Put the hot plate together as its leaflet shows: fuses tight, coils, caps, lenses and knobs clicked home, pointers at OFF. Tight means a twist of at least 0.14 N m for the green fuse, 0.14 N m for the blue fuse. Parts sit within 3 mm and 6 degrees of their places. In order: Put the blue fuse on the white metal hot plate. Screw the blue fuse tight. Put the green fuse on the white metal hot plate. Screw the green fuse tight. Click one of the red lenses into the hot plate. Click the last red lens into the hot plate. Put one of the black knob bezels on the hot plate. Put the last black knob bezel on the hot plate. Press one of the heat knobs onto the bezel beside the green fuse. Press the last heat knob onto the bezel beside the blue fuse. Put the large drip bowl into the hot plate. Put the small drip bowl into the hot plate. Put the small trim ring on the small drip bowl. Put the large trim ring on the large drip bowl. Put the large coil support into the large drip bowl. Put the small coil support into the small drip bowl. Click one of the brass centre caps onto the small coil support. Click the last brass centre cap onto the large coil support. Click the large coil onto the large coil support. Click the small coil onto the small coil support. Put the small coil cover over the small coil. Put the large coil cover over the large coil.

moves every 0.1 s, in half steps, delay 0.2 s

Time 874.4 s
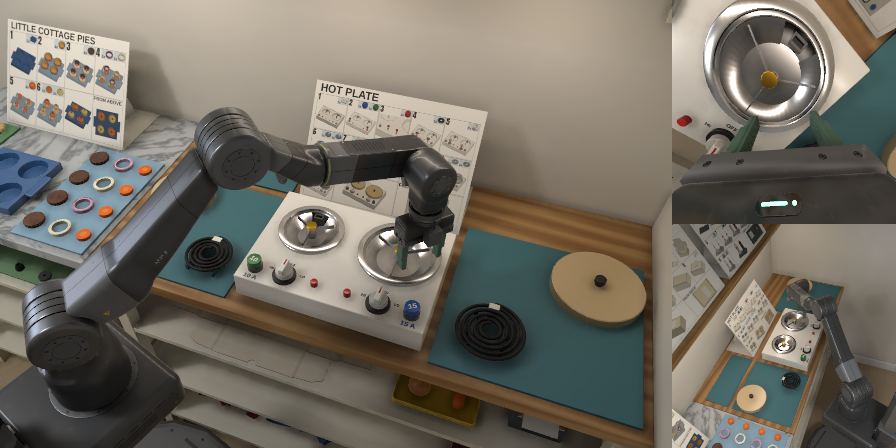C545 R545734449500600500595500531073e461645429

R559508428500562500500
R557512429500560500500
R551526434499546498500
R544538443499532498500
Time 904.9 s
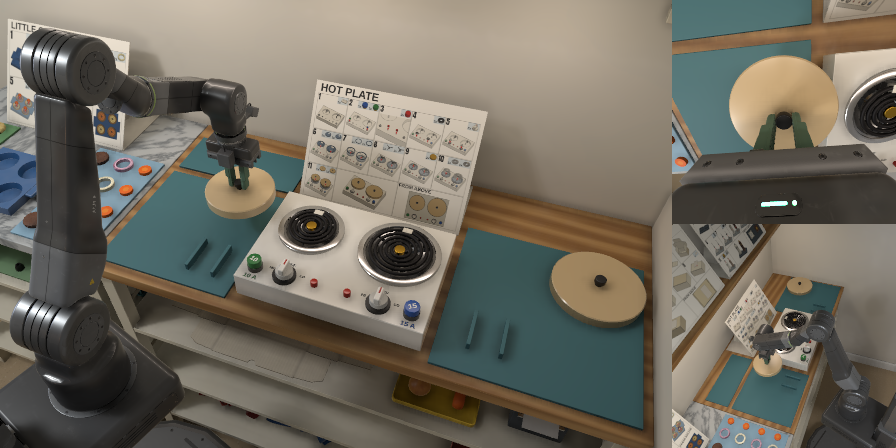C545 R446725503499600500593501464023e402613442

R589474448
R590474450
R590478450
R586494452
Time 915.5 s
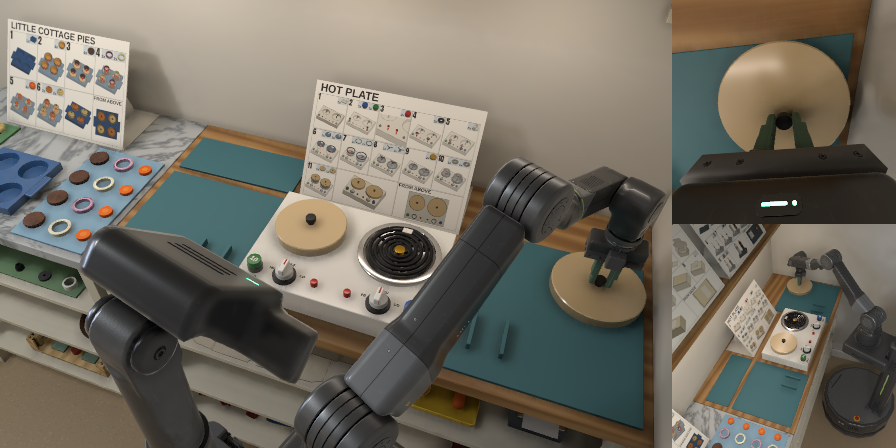C545 R641749450499600500593500464023e569648408

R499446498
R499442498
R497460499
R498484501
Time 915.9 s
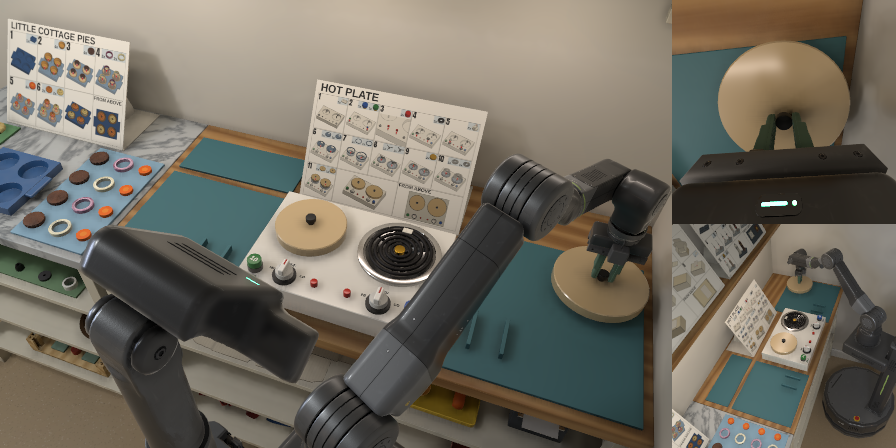C545 R641741450500600500593500464023e567645406

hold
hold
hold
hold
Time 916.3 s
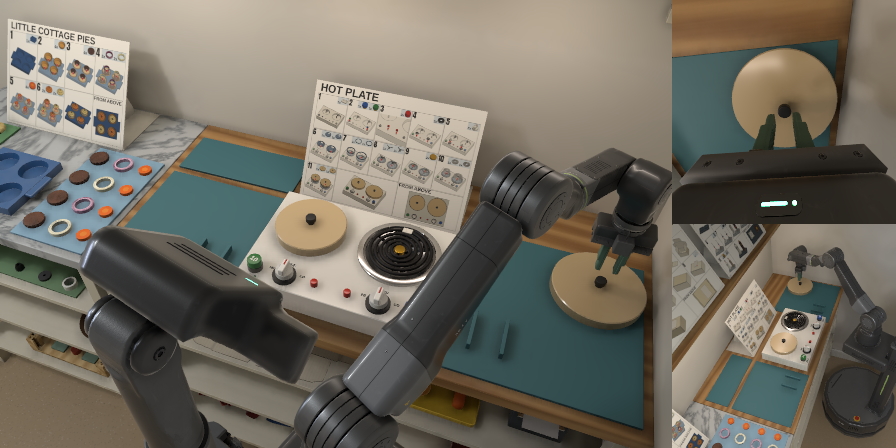C545 R641738450499600500593500464006e567644406

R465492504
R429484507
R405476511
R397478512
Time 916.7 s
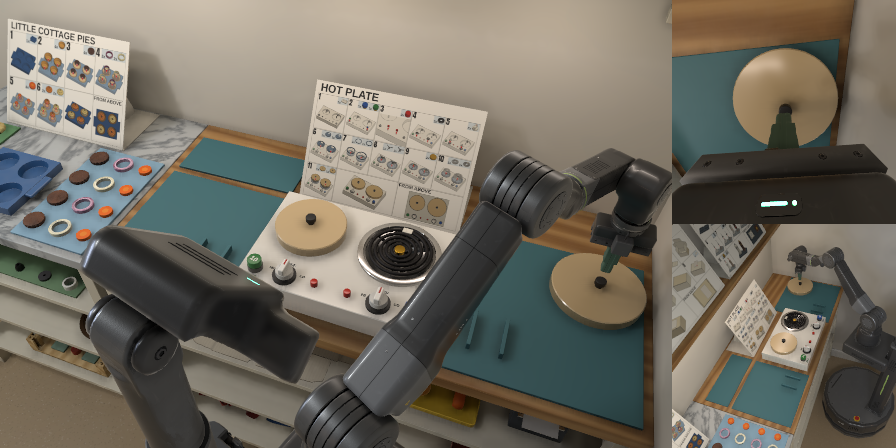C545 R634736451500600500593500464000e562639405

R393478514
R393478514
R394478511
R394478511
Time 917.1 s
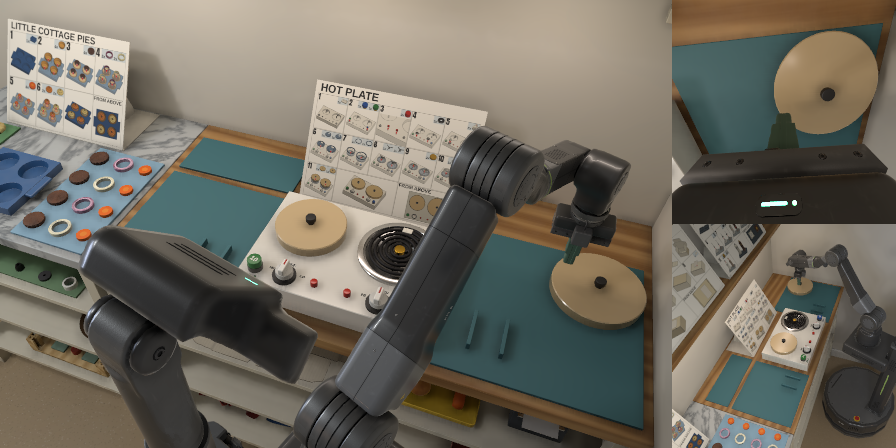C545 R615732453500600500593500464000e548628403

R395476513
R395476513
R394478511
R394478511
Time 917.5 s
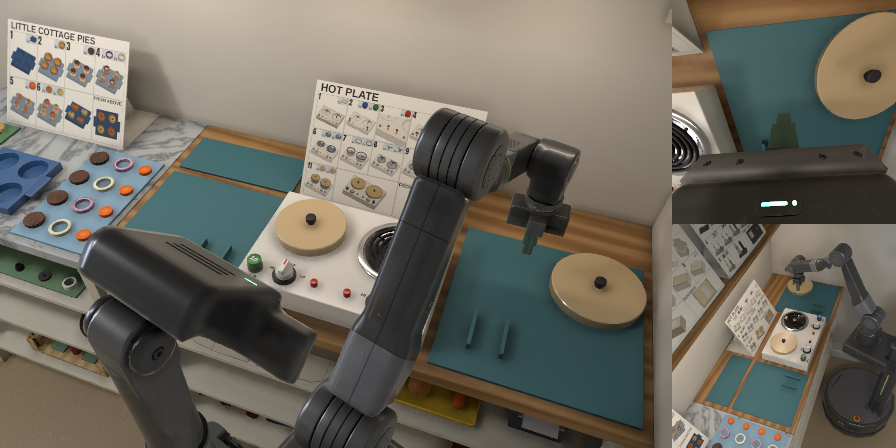C545 R590727456500600500593500464000e535619400

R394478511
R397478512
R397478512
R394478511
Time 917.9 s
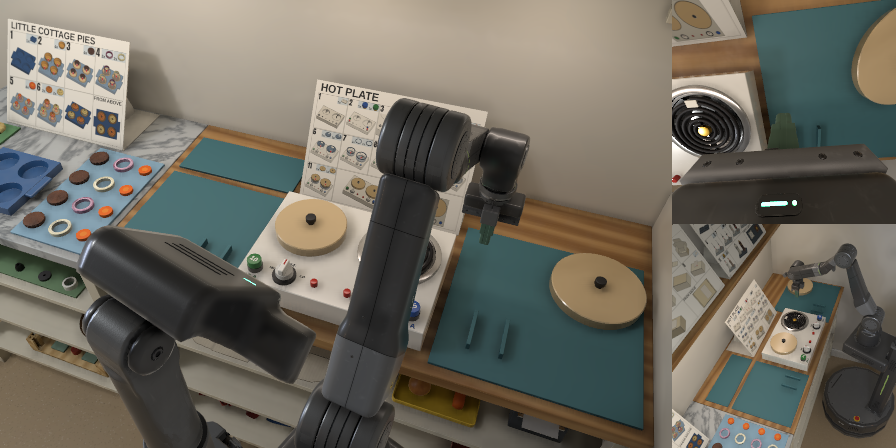C545 R567723459500600500593500464000e522613396

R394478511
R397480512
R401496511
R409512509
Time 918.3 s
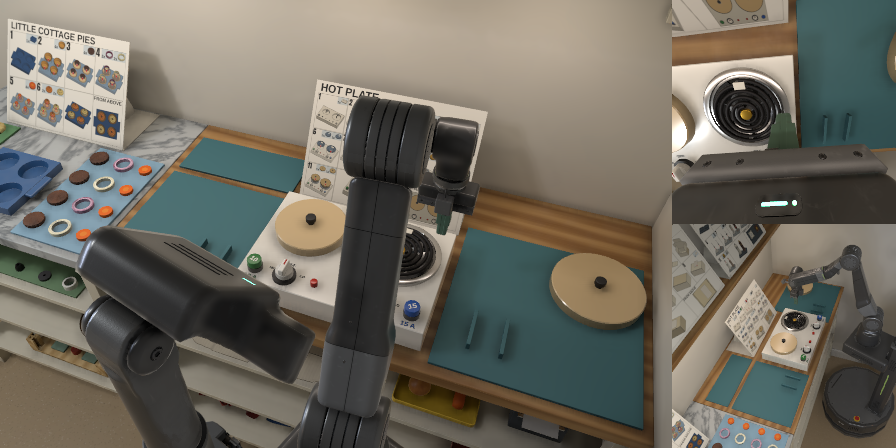C545 R545719462500600500593500464000e512610392

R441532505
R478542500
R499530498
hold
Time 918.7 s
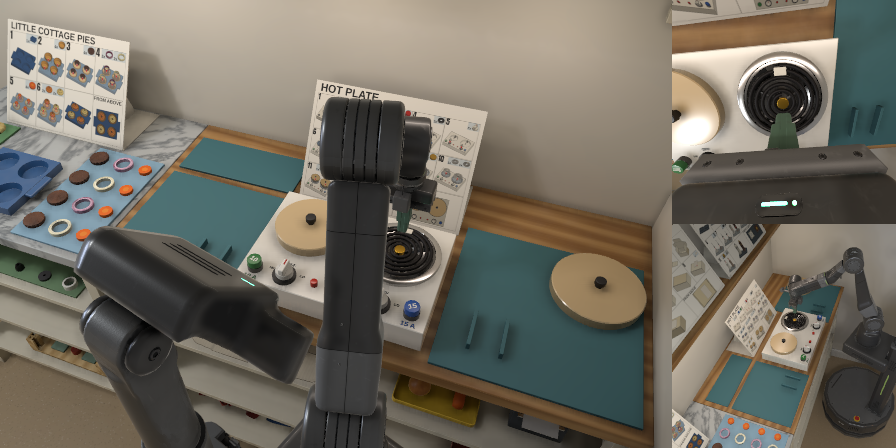C545 R532723464500600499593500464000e507610394

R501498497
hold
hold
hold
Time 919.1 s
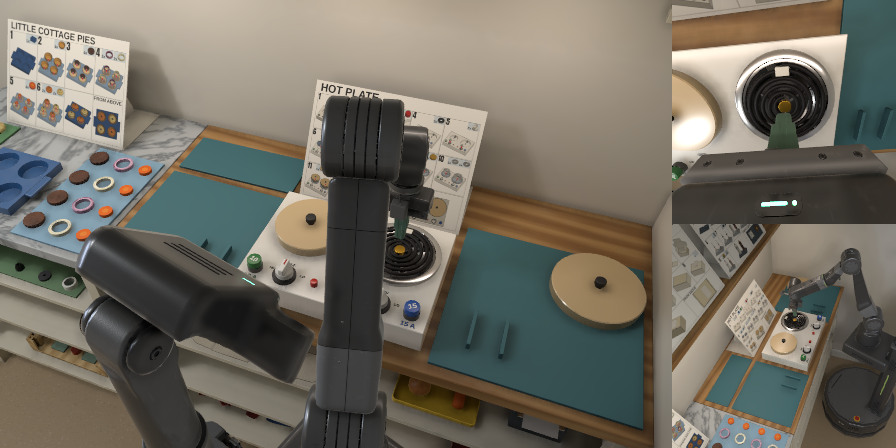C545 R532726464500600500593500464000e507611395

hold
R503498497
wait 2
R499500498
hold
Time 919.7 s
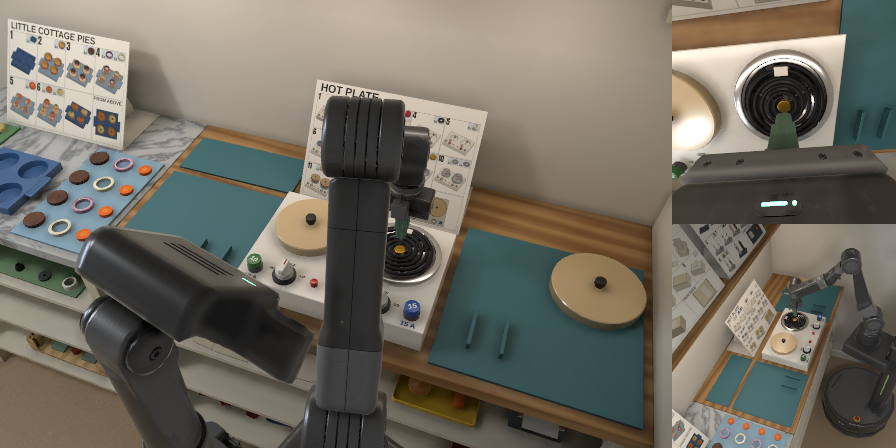C545 R532726463500600500593500464000e508611394

R517500495502500499538
R550502490
R579504487500500500500
R597504484
R603504484
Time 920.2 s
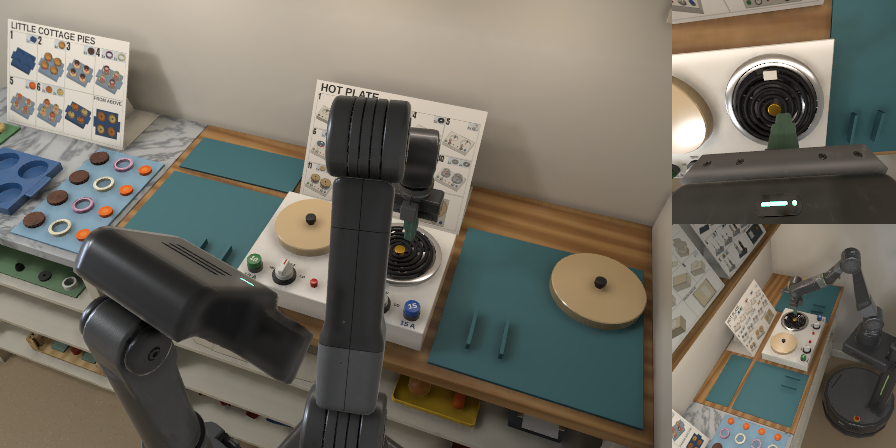C545 R544727462500600500593500464029e511611395

R603506482
R603506484
R603506484
R605504483
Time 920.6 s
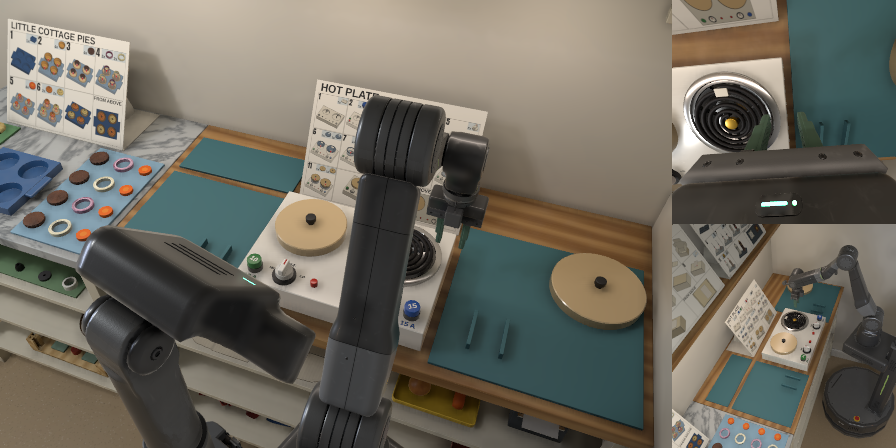C545 R567728459499600500593501464038e522614398

R603504482
R603504482
R603506482
R603506484
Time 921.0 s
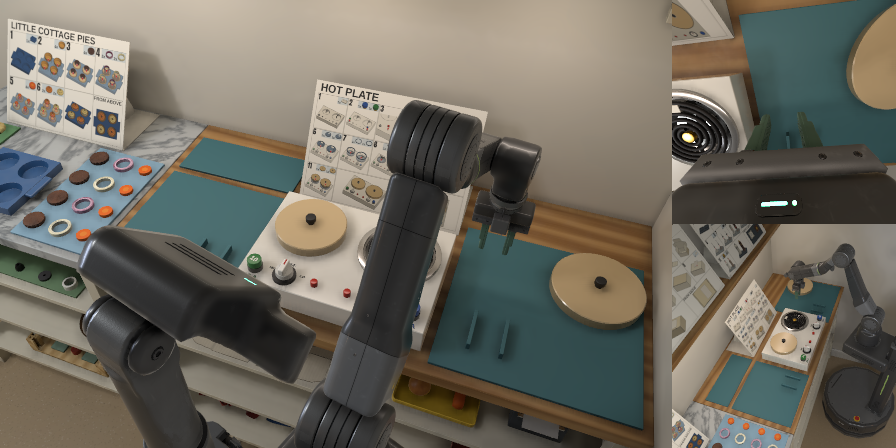C545 R589729455499600500593501464038e533619400

R603506484
R603506484
R602506484
R602504484
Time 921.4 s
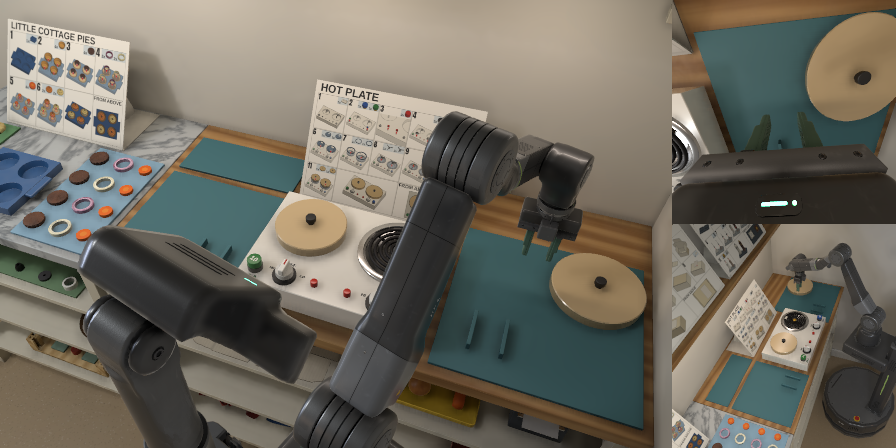C545 R612731452499600500593501464038e546626402

R602506484
R599514483
R592530486
R567542490
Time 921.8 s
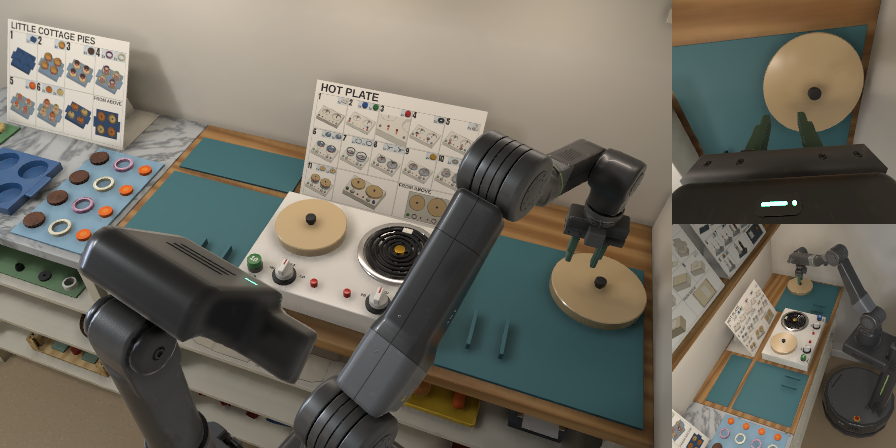C545 R631733449499600500593501464038e560636403

R530548494
R506538498
hold
hold
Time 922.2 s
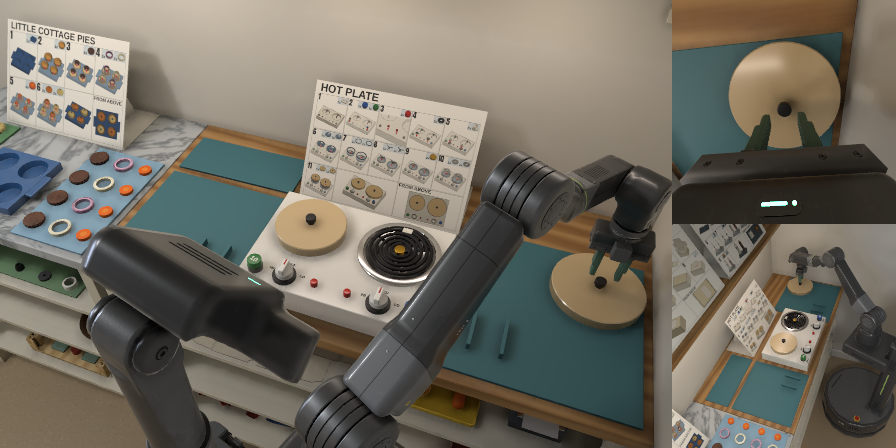C545 R640743448499600500593501464038e567644405

R496498500
hold
R498502501
R502508504
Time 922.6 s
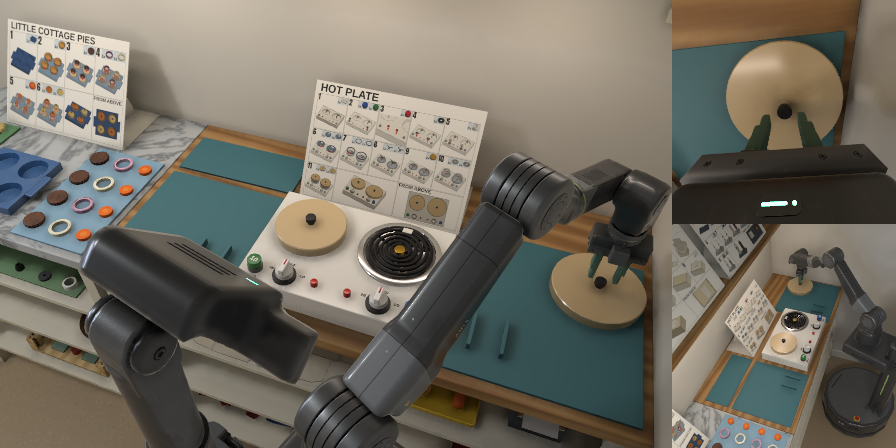C545 R640743448500600500593500464038e567644405

R502516504
R501522502
R499520498
R497516499
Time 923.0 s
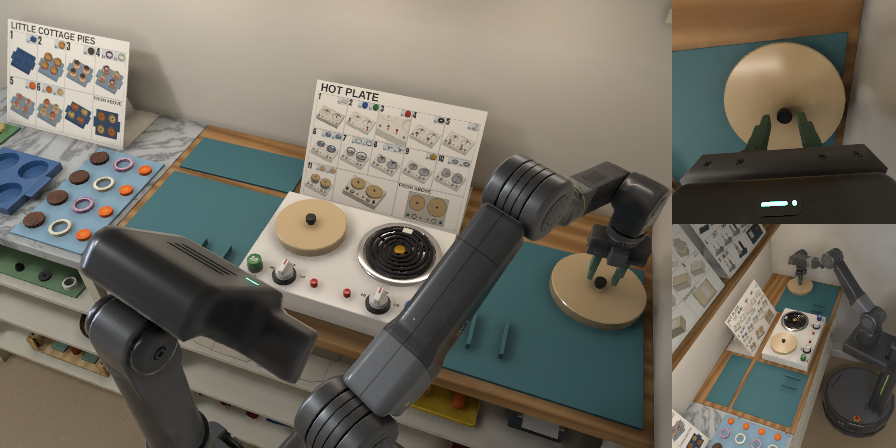C545 R640746449500600500593500464038e568646407

R497510499
hold
hold
R497498499500500500462
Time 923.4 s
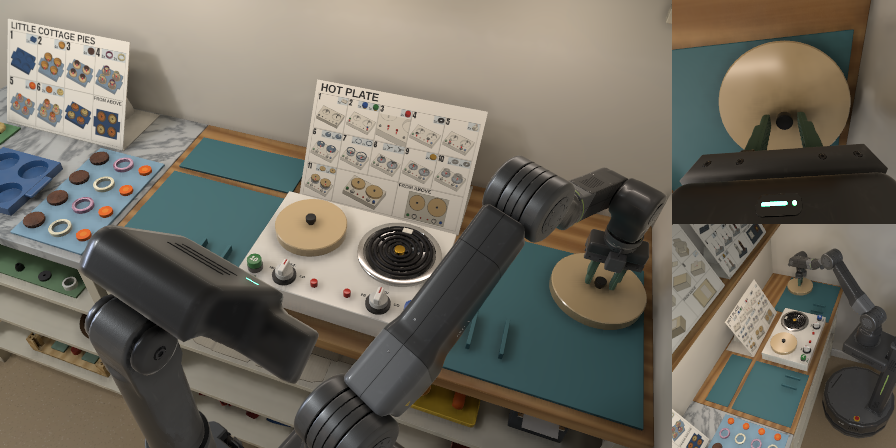C545 R640749449500600500593500464038e569647407

hold
hold
hold
hold
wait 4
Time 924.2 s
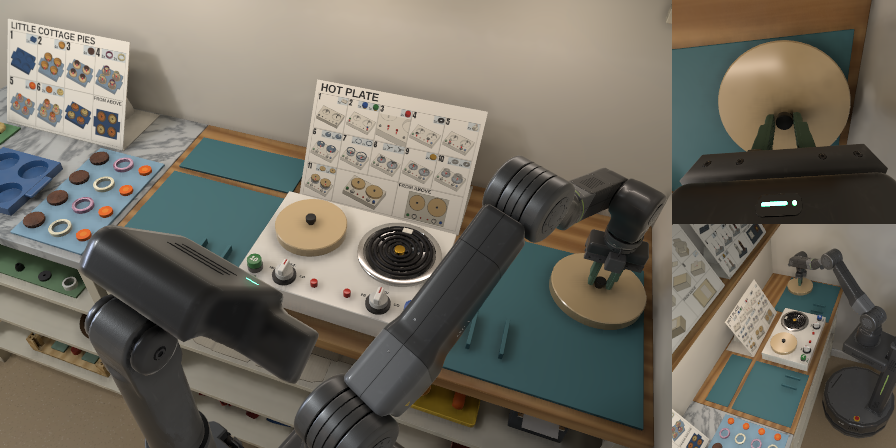C545 R640749449500600500593500464023e569647407

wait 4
R496498500
hold
hold
hold
R500480500
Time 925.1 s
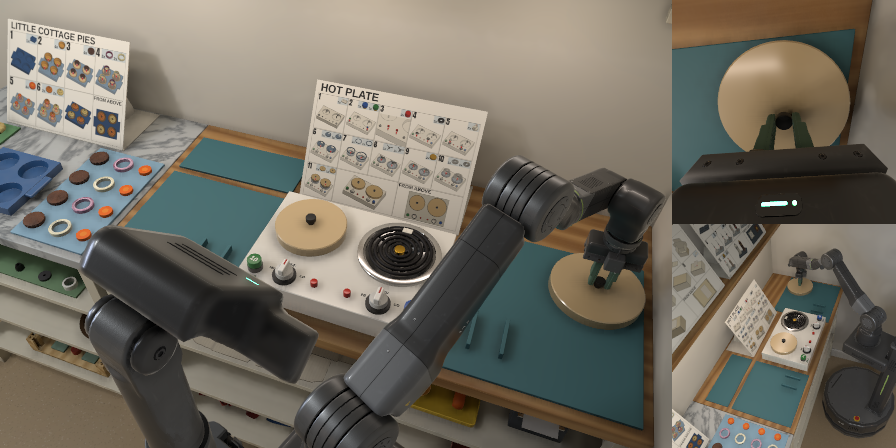C545 R640749449500600500593500464023e569647407

R499462498
R497446499
R497444499
R498460501
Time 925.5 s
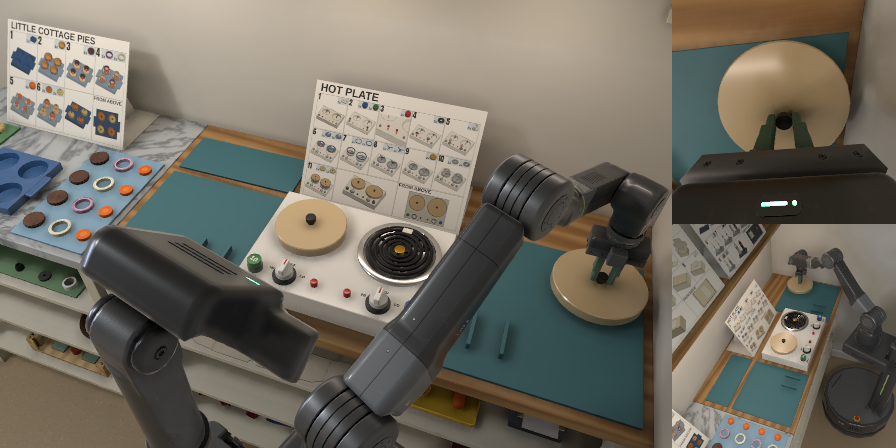C545 R640742449500600500593500464023e567645406

hold
hold
hold
R465490504
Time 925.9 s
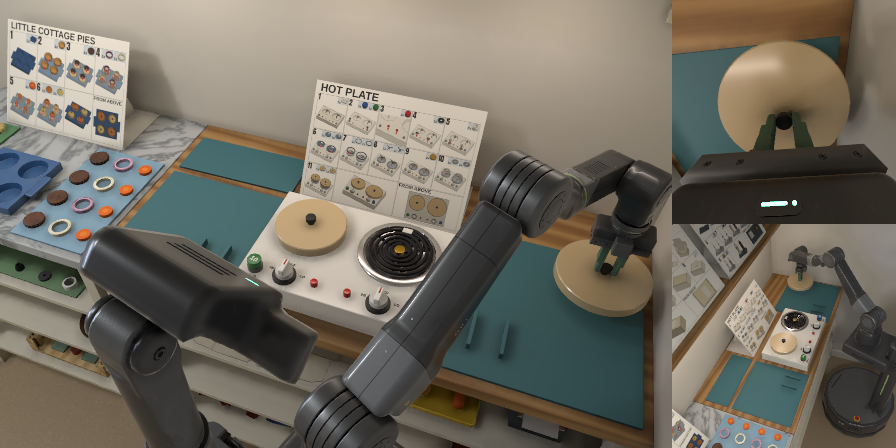C545 R640738449500600500593500464023e566643405

R429482507
R406476513
R398478514
R396478515
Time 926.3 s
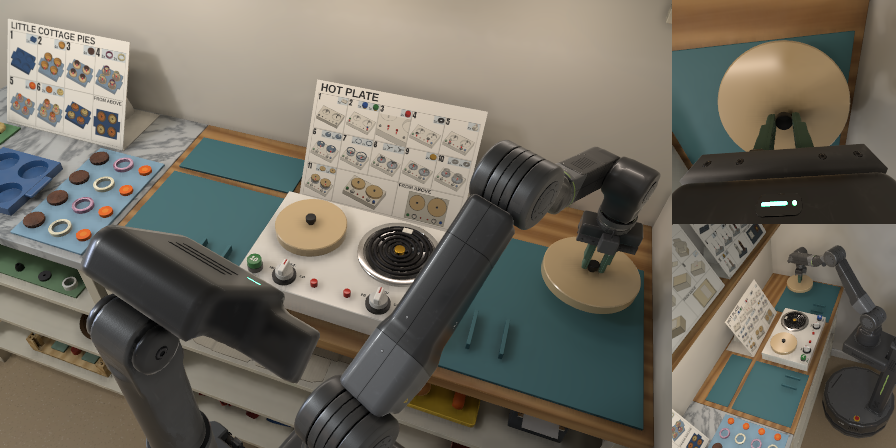C545 R628735450500600500593500464023e558635404

R395476513
R395476513
R393478514
R395478513
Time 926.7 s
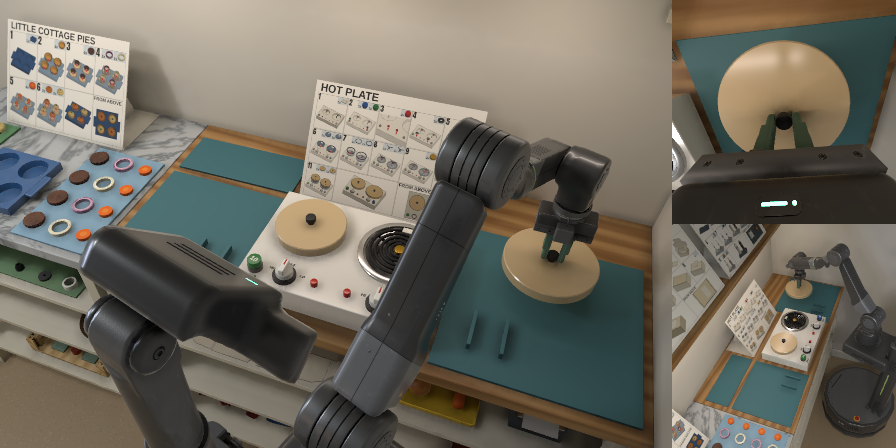C545 R603730454500600500593500464023e544625402

R395476513
R395476513
R395478513
R397478512
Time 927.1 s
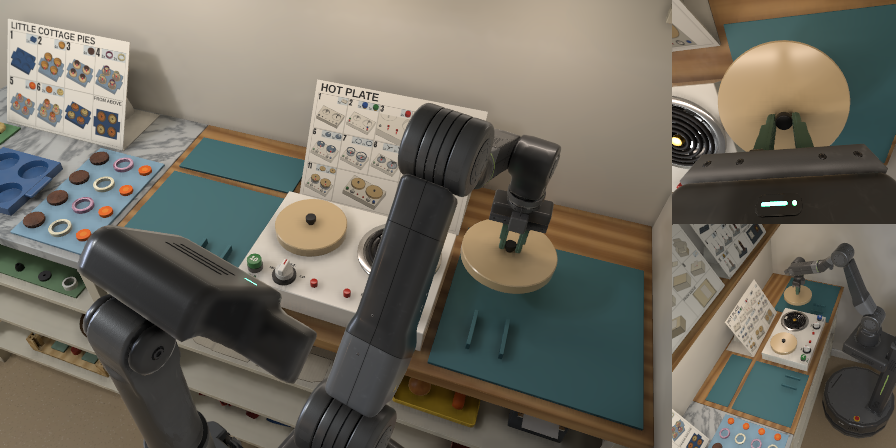C545 R584726457500600500593500464023e531617399

R397478512
R395476513
R395476513
R397478512
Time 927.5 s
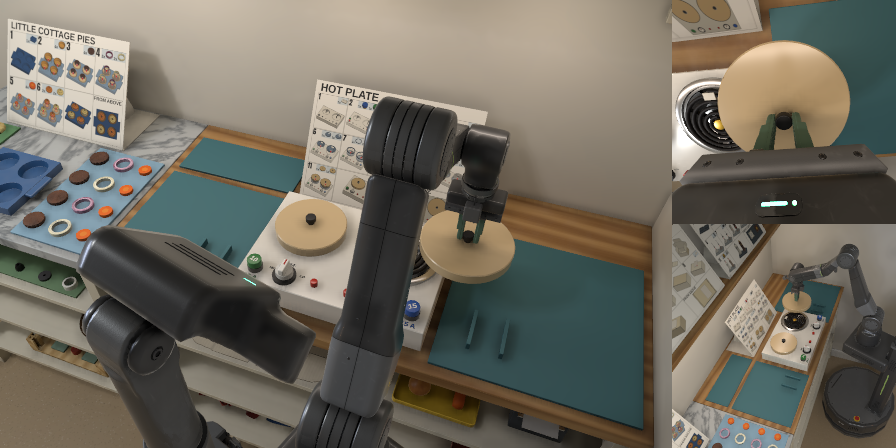C545 R558721460500600500593500464023e519612394

R397482512
R399494513
R409512511
R444532506
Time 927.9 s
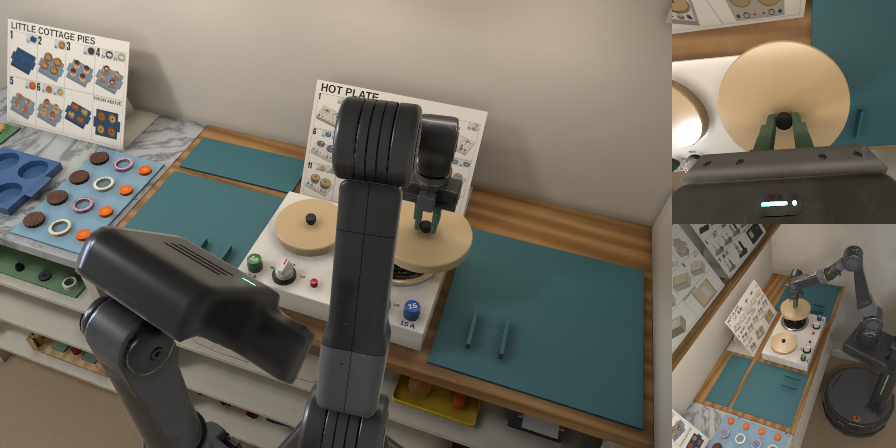C545 R537719463500600500593500464023e510609391

R481540501
R499528498
R501510497
hold
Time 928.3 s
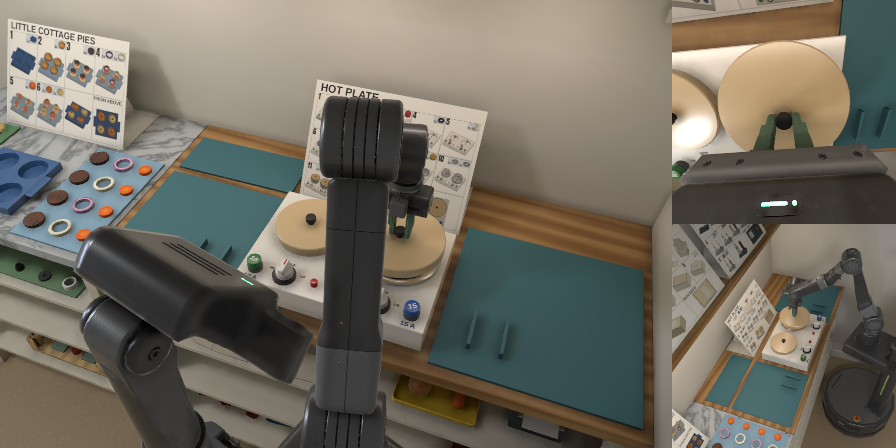C545 R532726464500600500593500464023e507611395

hold
hold
hold
R503498497
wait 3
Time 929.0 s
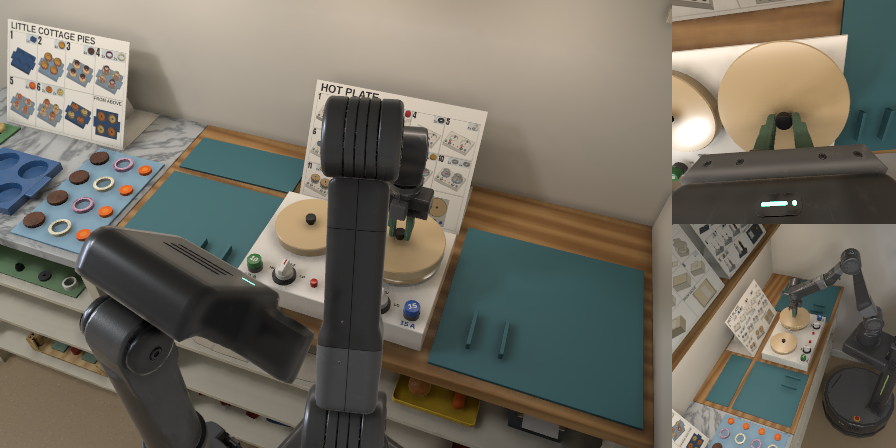C545 R532726464500600500593500464023e507611395

R501506497
R503516497
R502520495
R500518496
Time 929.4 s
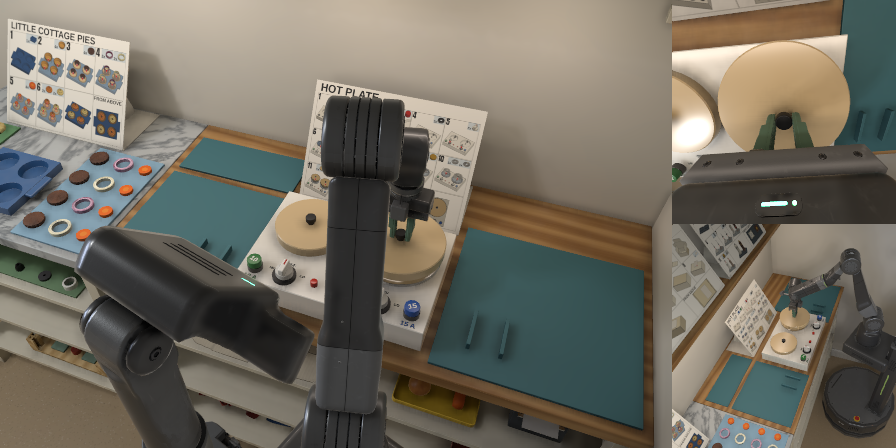C545 R533728464500600500593500464023e508611396

R499518498
R499516498
R501512497
R501508497
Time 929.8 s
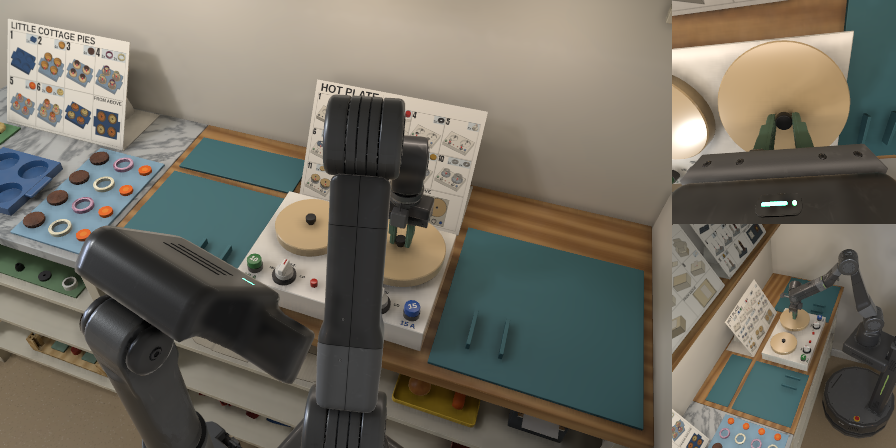C545 R533732464500600500593500464023e508612398

hold
hold
R499498498
R499496498500500500515
R499496498500500500511
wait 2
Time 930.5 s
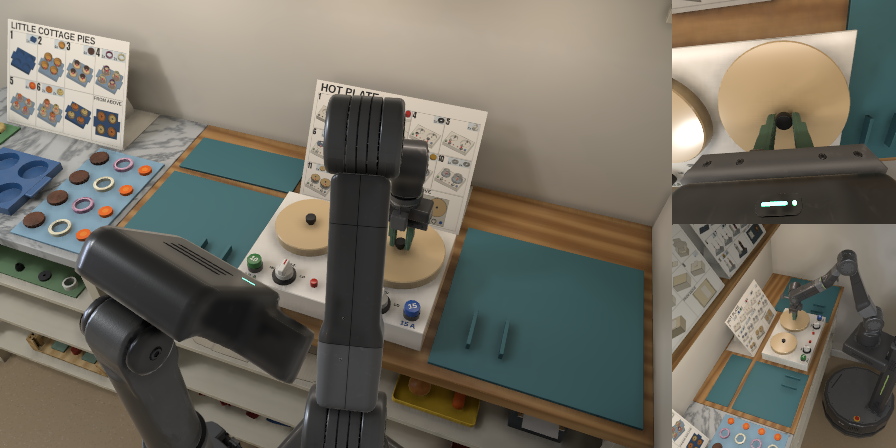C545 R533733464500600500593500464023e508613399

hold
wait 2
R501500497500500500506
hold
hold
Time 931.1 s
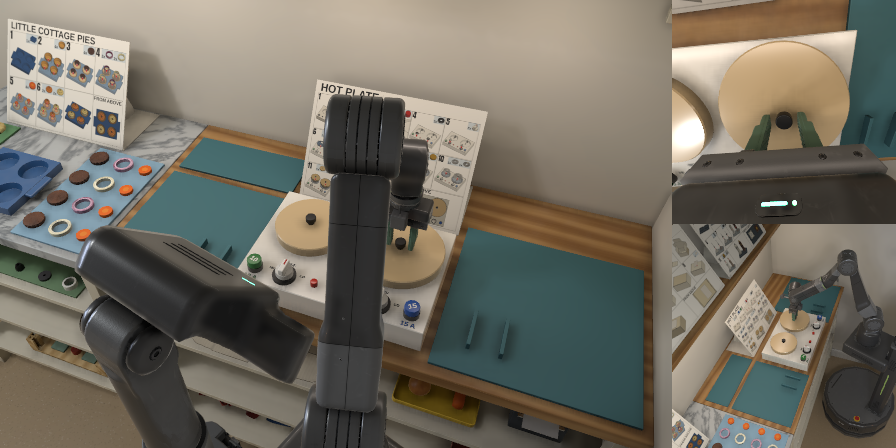C545 R533733464500600500593500464034e508613399

hold
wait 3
R499470498
R498442496500500500536
R497422486
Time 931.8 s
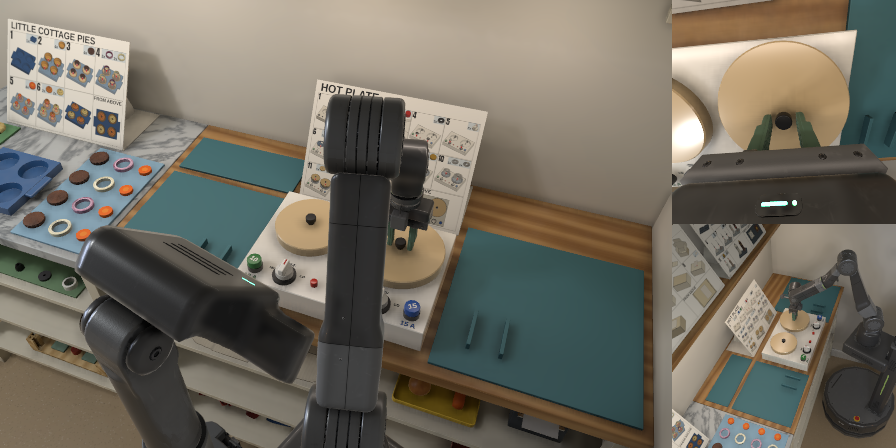C545 R533731464500600499593500464034e508612398

R492418475
R487418464
R483426453
R483438453500500500500
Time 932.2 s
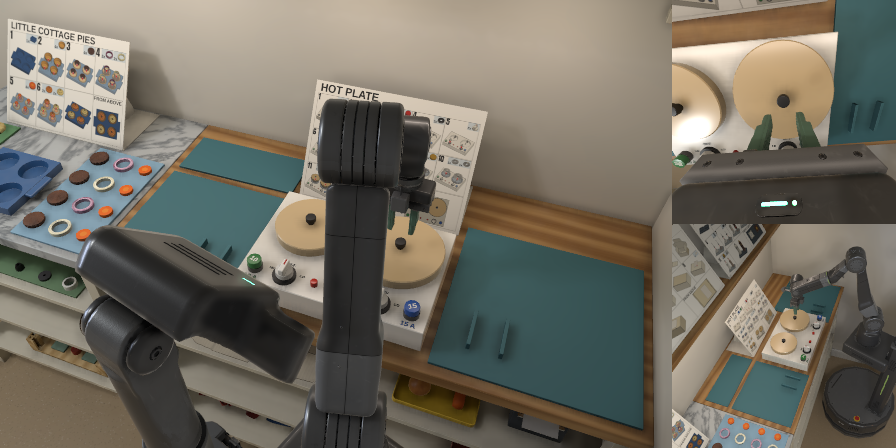C545 R531712458500600500593500464063e506606385

R486452460
R491474478
hold
hold
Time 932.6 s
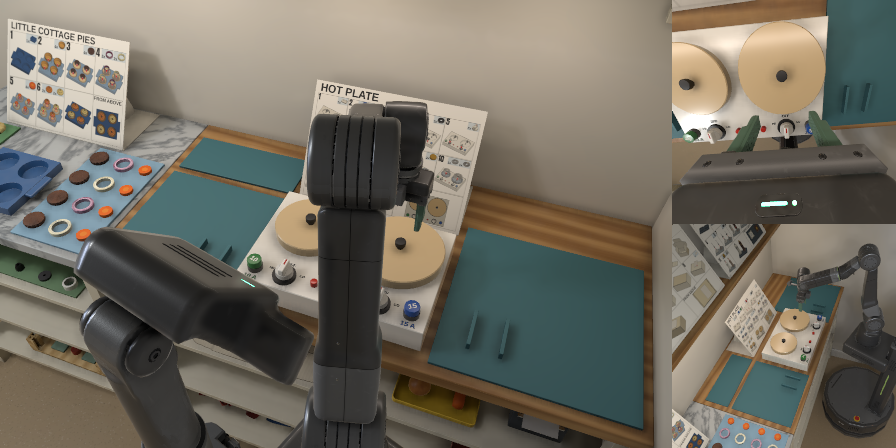C545 R528704452500600500593500464070e504603373

R502500499
hold
hold
hold
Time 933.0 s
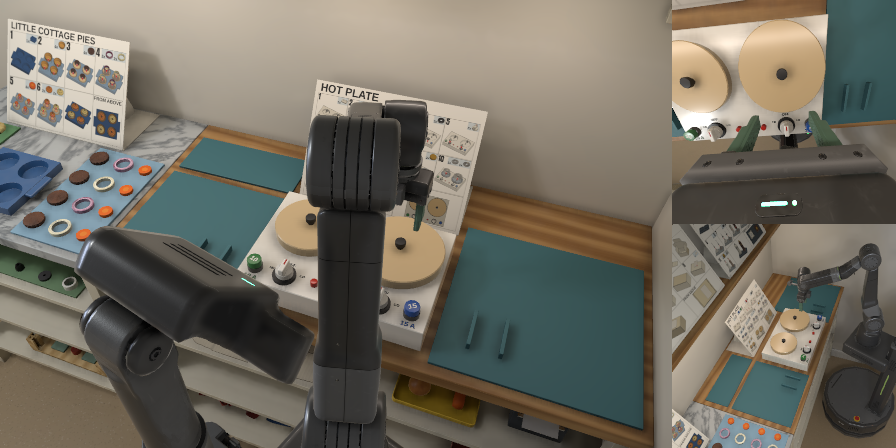C545 R528704452500600500593500464070e504603373

hold
hold
hold
hold
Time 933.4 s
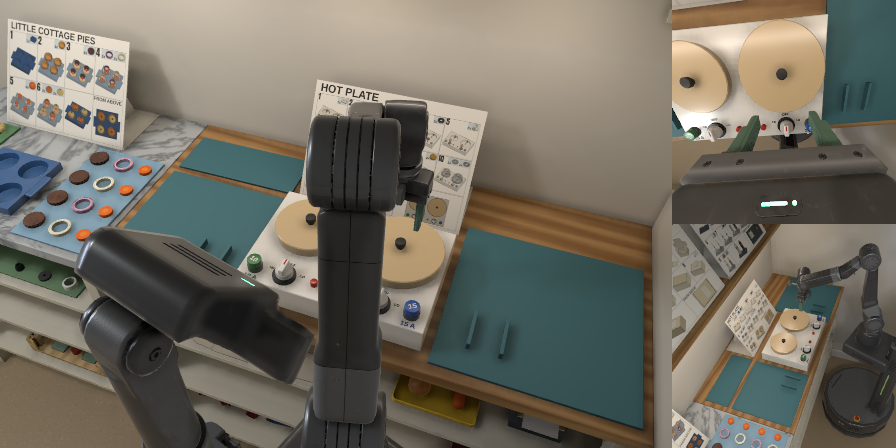C545 R528704452500600500593500464070e504603373

hold
hold
hold
hold
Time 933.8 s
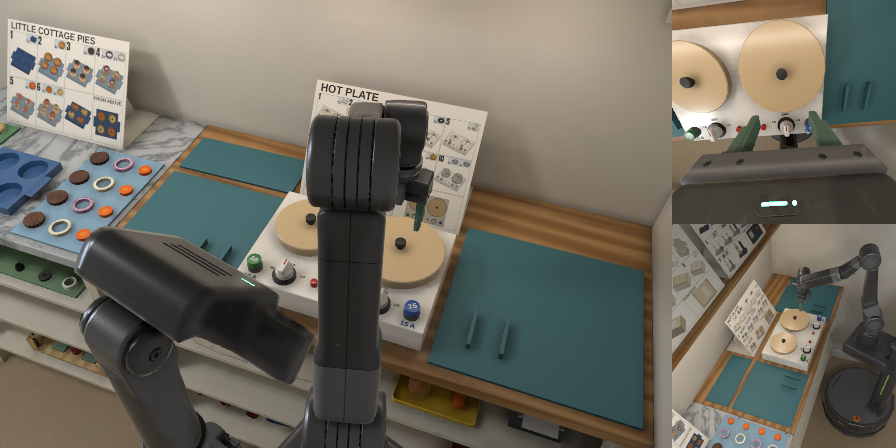C545 R528704452500600500593500464070e504603373

done
